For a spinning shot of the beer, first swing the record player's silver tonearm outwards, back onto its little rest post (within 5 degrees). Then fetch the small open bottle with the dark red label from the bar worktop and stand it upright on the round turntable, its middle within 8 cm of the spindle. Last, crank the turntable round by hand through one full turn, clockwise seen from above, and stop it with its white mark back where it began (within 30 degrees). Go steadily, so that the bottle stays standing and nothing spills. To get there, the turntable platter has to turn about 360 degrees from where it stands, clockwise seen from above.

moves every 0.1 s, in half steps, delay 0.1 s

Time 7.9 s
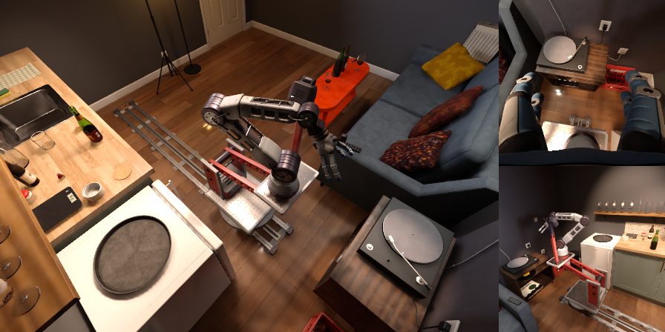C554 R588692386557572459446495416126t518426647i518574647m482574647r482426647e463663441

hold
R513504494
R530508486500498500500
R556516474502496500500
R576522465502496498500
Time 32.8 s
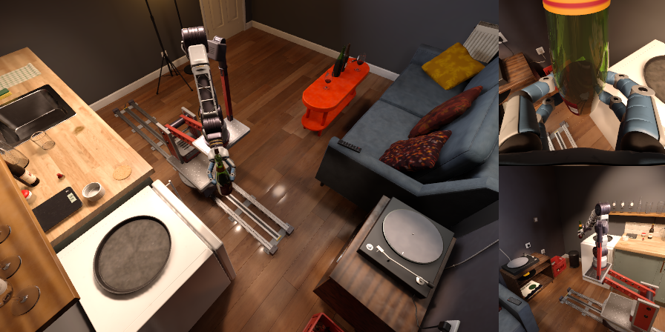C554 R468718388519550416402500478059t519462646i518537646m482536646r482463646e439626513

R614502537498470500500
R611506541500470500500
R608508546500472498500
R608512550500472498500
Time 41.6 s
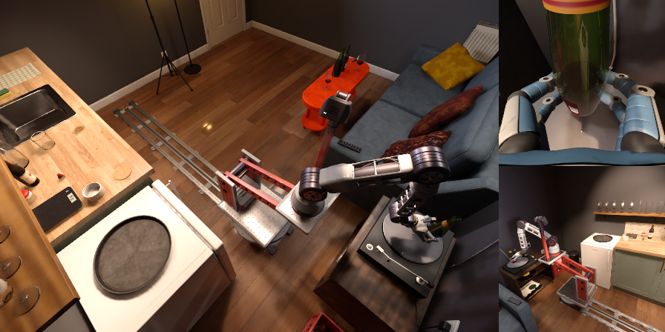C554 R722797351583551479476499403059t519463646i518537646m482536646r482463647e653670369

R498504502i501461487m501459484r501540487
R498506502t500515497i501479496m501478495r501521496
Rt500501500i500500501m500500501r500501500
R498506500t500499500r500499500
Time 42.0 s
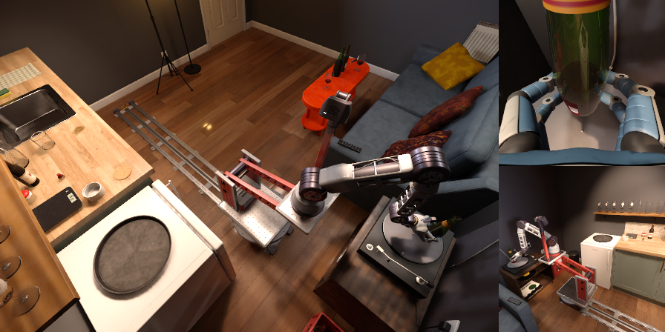C554 R722797351583551479476499403060t519462646i518538646m482537646r482463647e653671370

Ri500501500m500501500
Rt500499500
Ri500500499m500500499r500499500
Rt500496500i500504500m500504500r500495500
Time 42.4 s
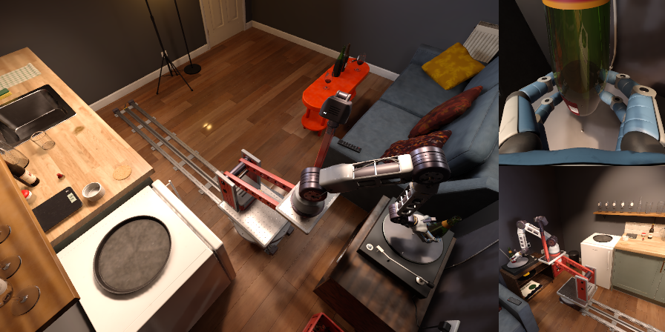C554 R722797351583551479476500403064t519460646i518540647m482539647r482461647e653671369

Rt500491500i500508500m500510500r500490500
Rt500492500i500508500m500509500r500492500
Rt500496500i500504500m500505500r500496500
hold
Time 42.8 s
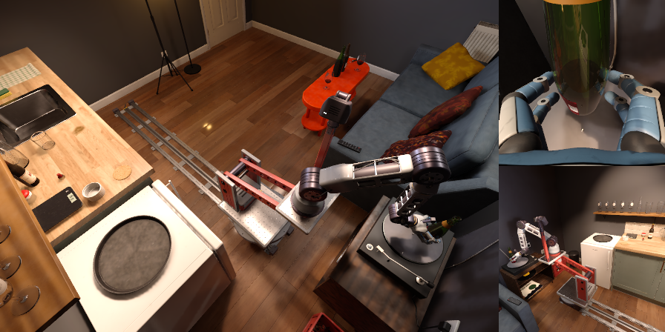C554 R722797351583552479476500403079t519452646i518547647m482547647r482453647e653671369

hold
R492500503502500502500t499497500i500503500m500503500r500497500
R477498507501500506500t499494500i500507500m500507500r500493500
R458496510503500510500t500491500i500510500m500510500r500490500
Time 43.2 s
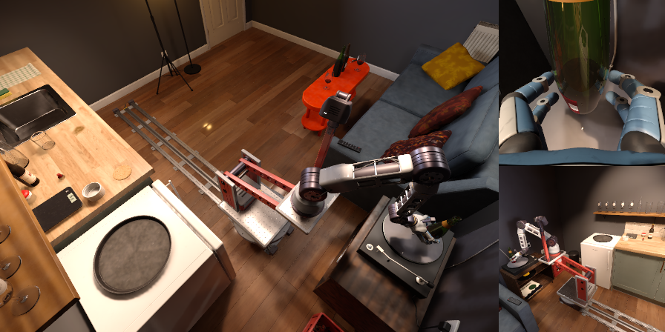C554 R721798352583553479476500403082t519451646i518548647m482548647r482452647e653671369

R444496512502500512500t500492501
R435494513504500515500i500505500m500505500r500495500
R431496514504500517500t500498500
R429498516505500521500
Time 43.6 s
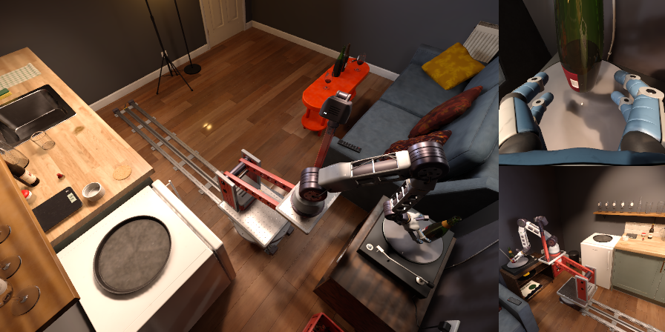C554 R711797354578559480476500403099t518442647i518557647m482557647r482443647e649665370

R427502516506500525500
R427504516506500531500
R429506516507500533500
R433508514507500533500
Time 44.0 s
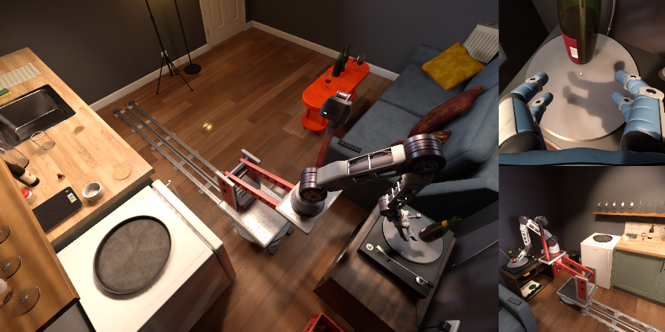C554 R695797358565574484476500403100t518442646i518558647m482558647r482442647e642657372

R437508513507500533500
R448506511506500527500
R460504508505500521500
R477504505502500512500
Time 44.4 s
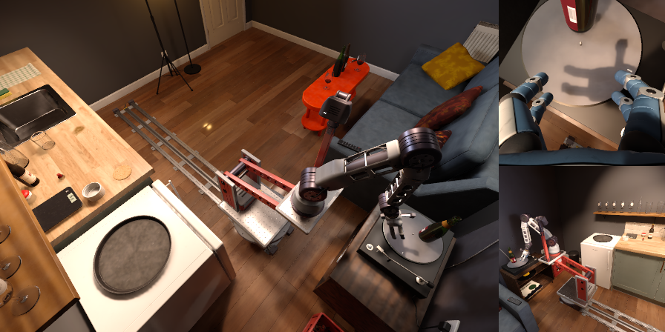C554 R683799361549586488476500403100t518442646i518558647m482558647r482442647e636651373

R490502503
hold
hold
R502500500
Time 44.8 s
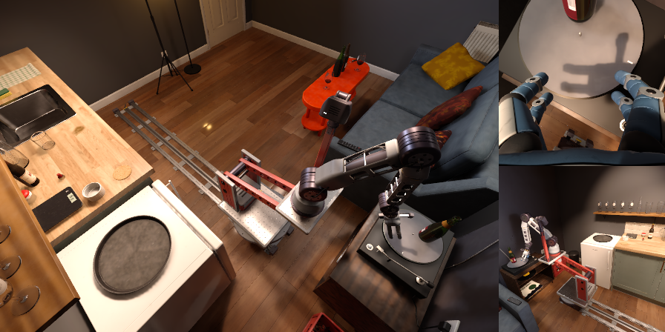C554 R680799362546588489476500403100t518442646i518558647m482558647r482442647e635650374

hold
hold
Rt500505502i500498501m500498501r500502501
Rt500528507i500491505m500483505r500511505
